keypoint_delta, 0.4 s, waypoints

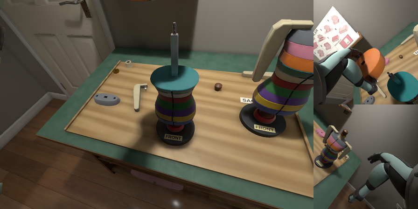R 435 36 51, 4 98 17, 21 -17 96, 81, tips 13 -20 98, 18 98 99, 3 99 100. L -6 53 289, 11 99 10, -23 13 -97, 79, tips 15 -2 93, 20 -94 101, 4 -92 106. Base. Head 18 31. Camera 443, -8 75 65, 99 10 0

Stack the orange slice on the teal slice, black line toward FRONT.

R500500500501501500501501500t500500500i500500500m500500500 L523519456504497513498502484t498491498i499512504m501516502 B500500500 E499500
